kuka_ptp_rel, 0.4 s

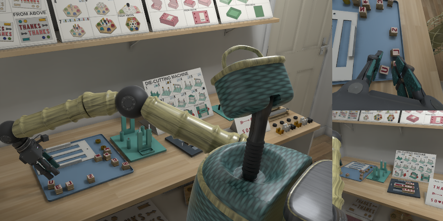R joints 115 -20 31 49 -31 -99 -16, 812 156 89, -29 -45 -84, -84 54 0, 36. Torso joints 529. Camera -225 672 914, 58 -68 -45, -75 -66 3

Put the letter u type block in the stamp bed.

PTP_REL {A1 -1.43, A2 -0.99, A3 -0.37, A4 -2.34, A5 -0.03, A6 -0.71, A7 -0.17}
